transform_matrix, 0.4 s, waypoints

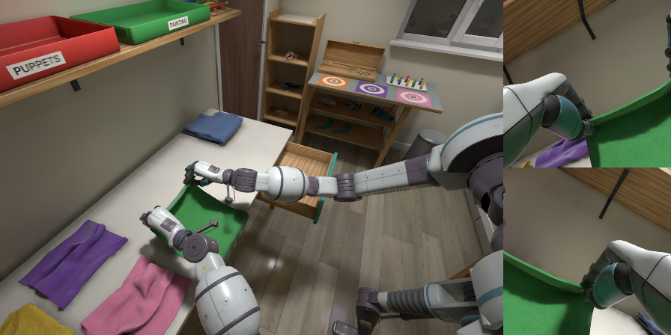R 947 -59 929, 71 11 -70, 70 -1 71, 0, tips 20 51 153, 30 65 156, 6 63 154. L 948 157 926, 70 -12 -70, -70 0 -71, 0, tips 22 -47 154, 30 -63 155, 5 -59 153. Base. Camera 462 468 1649, 27 -68 -68, -91 -40 4
right matrix: -0.075 0.705 0.706 0.947 0.994 -0.008 0.113 -0.059 0.086 0.710 -0.699 0.929; gripper: 0.000; thumb: 0.020 0.051 0.153; index: 0.030 0.065 0.156; middle: 0.006 0.063 0.154
left matrix: -0.084 -0.705 0.705 0.948 -0.993 0.000 -0.118 0.157 0.083 -0.709 -0.700 0.926; gripper: 0.000; thumb: 0.022 -0.047 0.154; index: 0.030 -0.063 0.155; middle: 0.005 -0.059 0.153
base: 0.000 0.000 0.000

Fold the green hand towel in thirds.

right matrix: -0.074 0.705 0.705 0.924 0.994 -0.009 0.113 -0.059 0.086 0.709 -0.700 0.905; thumb: 0.026 0.086 0.136; index: 0.028 0.037 0.143; middle: 0.007 0.052 0.148
left matrix: -0.083 -0.705 0.705 0.925 -0.993 -0.001 -0.118 0.157 0.084 -0.710 -0.700 0.904; thumb: 0.027 -0.087 0.135; index: 0.028 -0.036 0.142; middle: 0.007 -0.049 0.147
